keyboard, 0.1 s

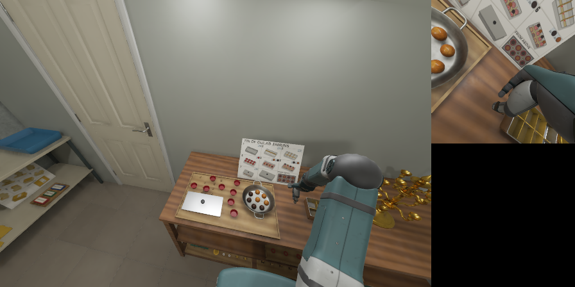R 467 789 456, -2 93 -36, 28 35 89, 6, tips 15 32 125, 16 62 126, 7 43 74. Base. Camera 890, 0 63 78, 100 0 0

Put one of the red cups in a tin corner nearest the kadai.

> a26 r1 w10 i1 q2 l1 x1
